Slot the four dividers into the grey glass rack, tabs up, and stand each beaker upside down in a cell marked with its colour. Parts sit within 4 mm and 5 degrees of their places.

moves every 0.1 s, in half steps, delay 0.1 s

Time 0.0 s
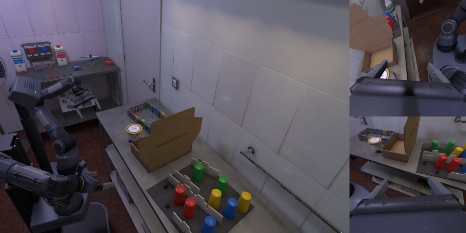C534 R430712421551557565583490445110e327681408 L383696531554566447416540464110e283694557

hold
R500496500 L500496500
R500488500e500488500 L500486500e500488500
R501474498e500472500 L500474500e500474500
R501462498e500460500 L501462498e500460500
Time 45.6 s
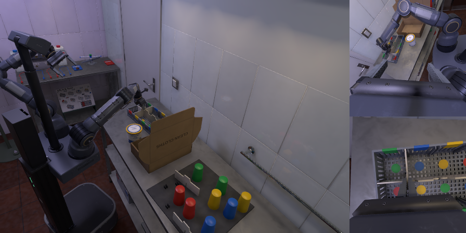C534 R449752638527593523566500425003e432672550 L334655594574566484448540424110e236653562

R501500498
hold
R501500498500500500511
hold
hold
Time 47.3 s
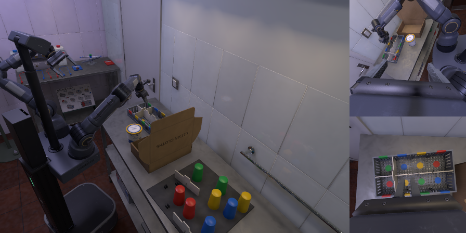C534 R458722619529592526566500425014e433655529 L334655594574565484448540424110e236653562

R537422417506502493500
R538424415506502493500
R538426415506500491500
R538430415506500491500
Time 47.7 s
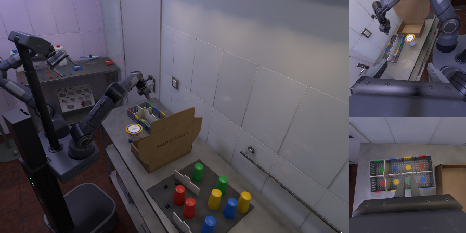C534 R466706602534589530565501424014e429646511 L334655594574566484448540424110e236653562

R541430412506506491500
R541432410509510490500
R541434410509516488500
R542436406510522484500
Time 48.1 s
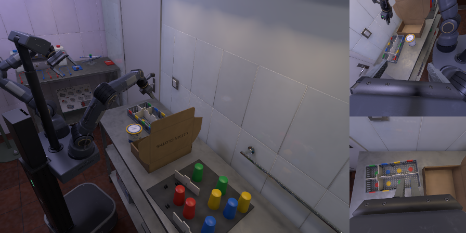C534 R474692584542585533562501421014e420639494 L334655594574566484448540424110e236653562

R543438402510528484500
R544442400509530484500
R547444397509534482500
R545448396507534481500
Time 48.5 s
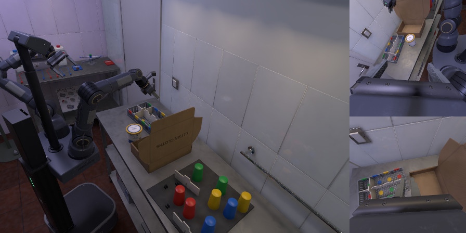C534 R482681567555578530548501412014e406633484 L334655594574566484448540424110e236653562

R543452396505536483500
R543456394505536483500
R543462394505536483500
R543464387503538482500
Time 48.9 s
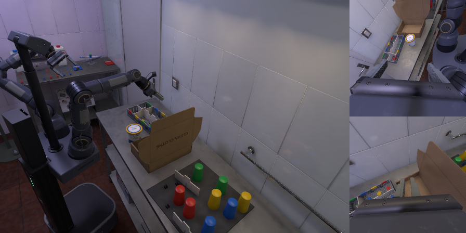C534 R493670542572567516521500402014e395631479 L334655594574566484448540424110e236653562

R540470391500538485500
R541474387500540485500
R540478384499540487500
R538482384497540487500
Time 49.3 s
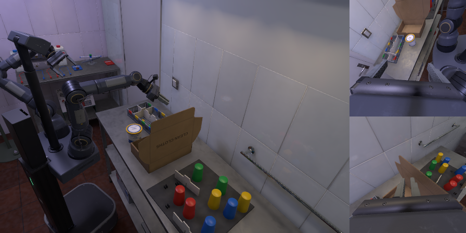C534 R502664519581559495494501400014e389630479 L334655594574566484448540424110e236653562

R536490381496540491500
R534496381498538491500
R532502382498538493500
R530506380497538495500
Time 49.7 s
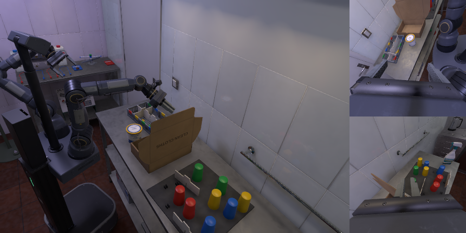C534 R509662494580553472466501406014e390630480 L334655594574566484448540424110e236653562

R530514382497538497500
R528520381499536498500
R525528385499534498500
R523532386500532500500
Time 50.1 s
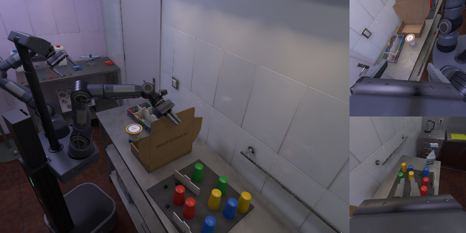C534 R515665470571551451443500418014e397631481 L334655594574566484448540424110e236653562

R521538385500530500500
R519542391501528502500
R517550391501526502500
R516554396503522503500
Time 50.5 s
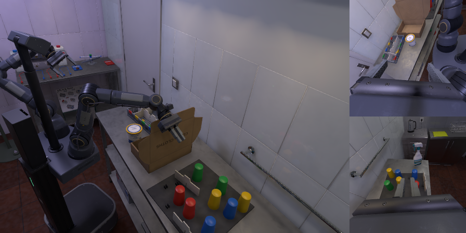C534 R520674447558552437427500432014e407634481 L334655594574566484448540424110e236653562

R515562400505514503500
R515566407509506506500e542528474
R512568410509500506500e537530469
R510574409509500506500
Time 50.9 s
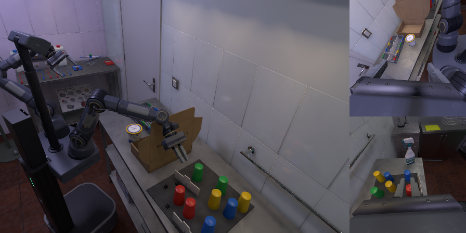C534 R524687426550557435421500439014e417639478 L334655594574566484448540424110e236653562

R510578416509498506500
R509580420507498504500
R506584423507498504500
R503588428505500503500
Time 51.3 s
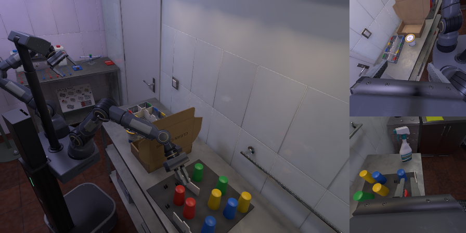C534 R526704408548563439422500438014e425647471 L334655594574566484448540424110e236653562

R502594432505500503500
R502594440503500503500
R500594448
R500586463
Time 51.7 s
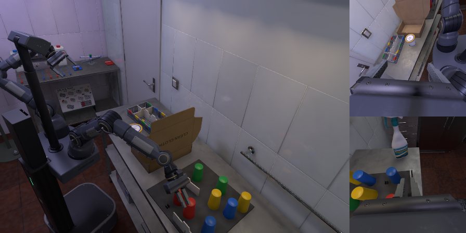C534 R527724394546566441421500438014e432658462 L334655594574566484448540424110e236653562

R499564479500498500500
R498542491
R496516499500500500500
R498502501
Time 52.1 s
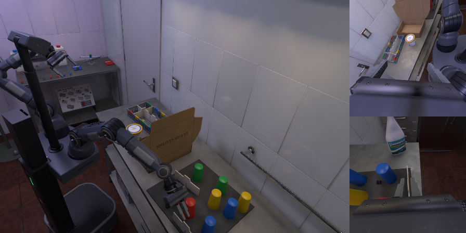C534 R527737390547567442422500438014e436666458 L334655594574566484448540424110e236653562

hold
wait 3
R497498503
R498496506
hold
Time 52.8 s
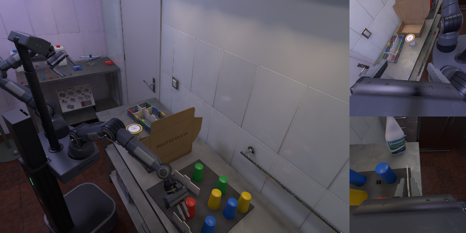C534 R527737390546567442422500438014e436666458 L334655594574566484448540424110e236653562

hold
hold
R501510498500500500512
R503526497
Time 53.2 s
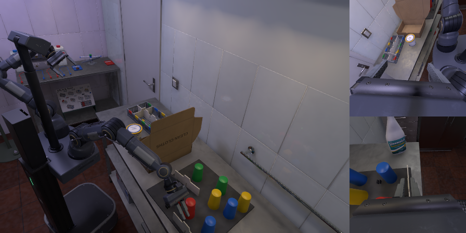C534 R527737391546567442422500438014e436666458 L334655594574566484448540424110e236653562

R506546491
R508558488
R507552489
R504534493
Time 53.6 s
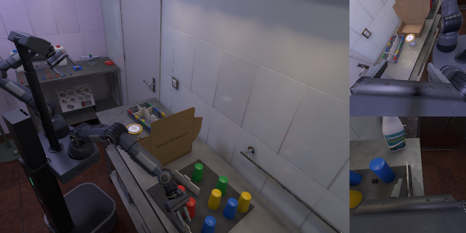C534 R529747389546567442422500438026e439672457 L334655594574566484448540424110e236653562

R501512498
R498502499
hold
hold
R499498502500500500474
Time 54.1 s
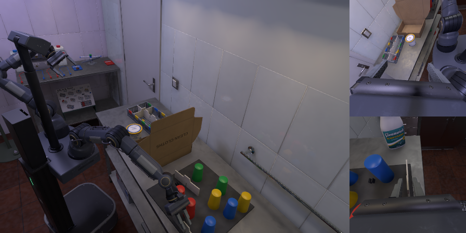C534 R529750388546567442422500438026e441676456 L334655594574566484448540424110e236653562

hold
hold
hold
hold
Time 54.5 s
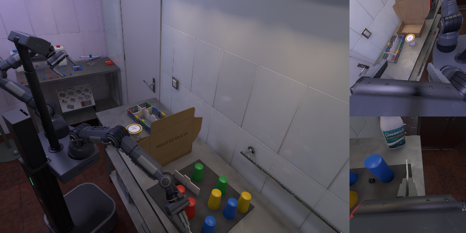C534 R529750388546567442422500438004e441676456 L334655594574566484448540424110e236653562

hold
R498490499
R498476499
R499452504
R497424512
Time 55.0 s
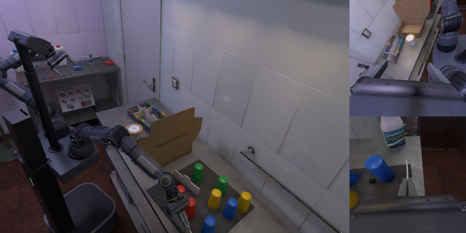C534 R529749388546567442422500438003e440675456 L334655594574566484448540424110e236653562

R497406526
R497396541
R496394555
R494392561500502500500
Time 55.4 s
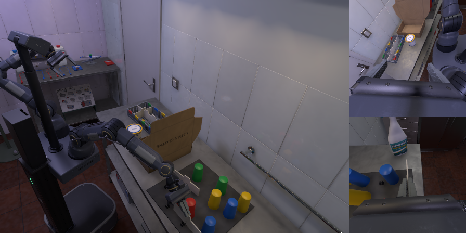C534 R529731393546567442422500438003e436665459 L334655594574566484448540424110e236653562

R492396562
R492400560500504500500
R491402564
R490400568
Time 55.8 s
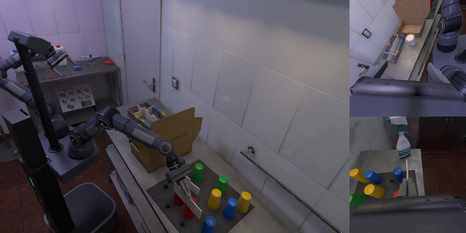C534 R528712403546567441421500438003e430653466 L334655594574566484448540424110e236653562

R486402569500498500500
R486406569500492500500
R485408572500488500500
R485408579500486500500
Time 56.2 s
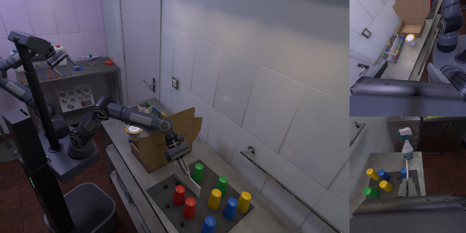C534 R526690419547567442422500438003e423645472 L334655594574566484448540424110e236653562

R482412582500484500500
R481416584502482501500
R479418585502482501500
R478420589500480500500
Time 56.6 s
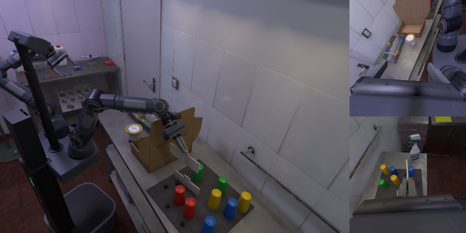C534 R523674433552567446428500430003e414638477 L334655594574566484448540424110e236653562

R477428593500480500500
R474434595500478500500
R473438600500476500500
R470444604500476500500
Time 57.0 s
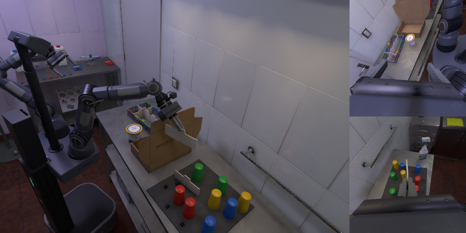C534 R518657455560567456441500420003e406634480 L334655594574566484448540424110e236653562

R469450608500476500500
R467460605500474500500
R466468611502472501500
R465476615502472501500
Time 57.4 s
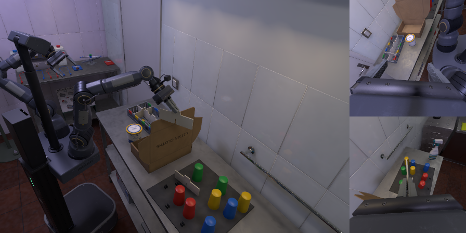C534 R511647477567567467456500410003e399631481 L334655594574566484448540424110e236653562

R463486612500472500500
R462492616500470500500
R463502614500470500500
R462510616500470500500
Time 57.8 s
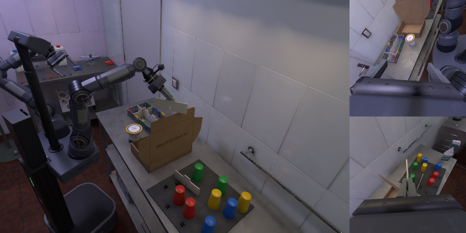C534 R504643501572567481475500403003e395630481 L334655594574566484448540424110e236653562

R460518616502470501500
R461526612502470501500
R464532610500468500500
R464538608500468500500
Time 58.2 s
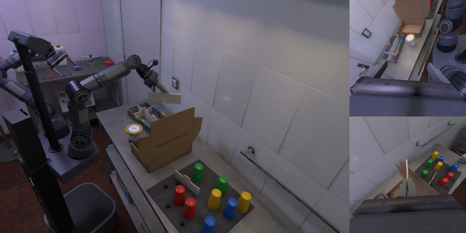C534 R496647525575567497496500400003e393630480 L334655594574566484448540424110e236653562

R465542607502470501500
R465548607502470501500
R465552605500468500500
R466558603500470500500
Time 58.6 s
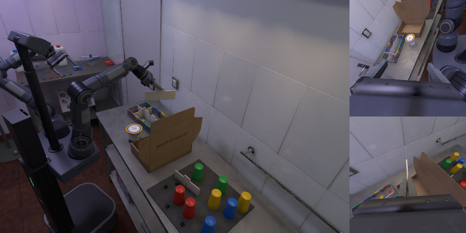C534 R488655547573567514518500402003e396631480 L334655594574566484448540424110e236653562

R467560599500470500500
R468564597499472502500
R469566593499472502500
R469570591502474501500e558520522
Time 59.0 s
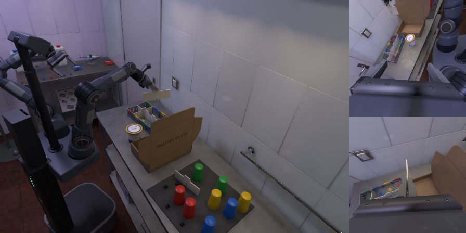C534 R482667566569567527537500407003e405633483 L334655594574566484448540424110e236653562

R470572589502474501500
R473576586500476500500
R471576585500478500500
R471578583502478501500
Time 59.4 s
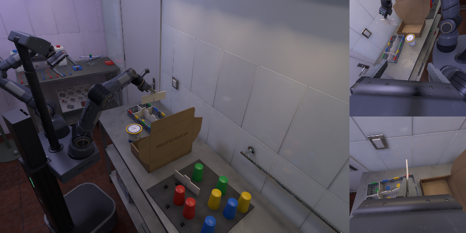C534 R475684588562567541555500417003e417637489 L334655594574566484448540424110e236653562

R474584582502482501500
R477586577500490500500
R480586573501494498500
R481588570
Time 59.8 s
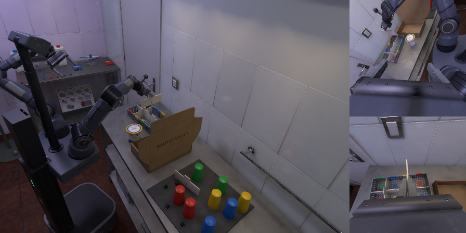C534 R471699603557567548564500423003e429644501 L334655594574566484448540424110e236653562

R483590562e538548573
R484588552e534550567
R489574534
R493554517
